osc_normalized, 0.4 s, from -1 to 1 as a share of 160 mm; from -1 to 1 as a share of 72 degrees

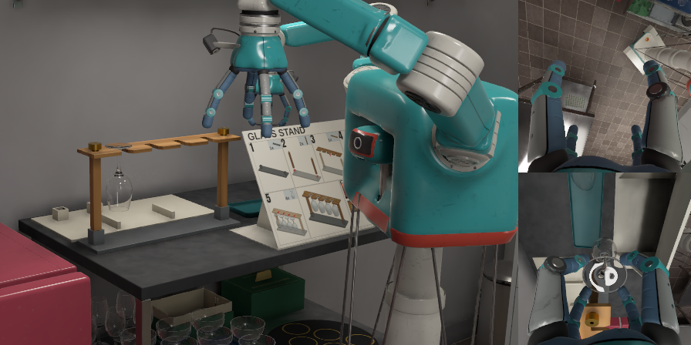R 220 -552 263, 0 1 -100, 29 96 1, 60, tips 0 -37 123, 37 0 123, 0 37 123, -37 0 123. L 435 398 436, 0 0 -100, 0 -100 0, 126, tips 0 73 123, 73 0 123, 0 -73 123, -73 0 123. Base. Camera 679 1633 656, -19 -95 -23, -98 19 3

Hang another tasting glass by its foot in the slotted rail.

[0.229, 0.327, 0.094, 0.000, 0.000, 0.000, 0.28, 0.000, 0.000, 0.000, 0.000, 0.000, 0.000, 0.000, 0.000, 0.000, 0.000, 0.000, 0.000, 0.000, 0.000, 0.000, 0.000, 0.000, 0.000, -1.00, 0.000, 0.000, 0.000, 0.000, 0.000, 0.000, 0.000, 0.000, 0.000, 0.000, 0.000, 0.000, 0.000, 0.000, 0.000]
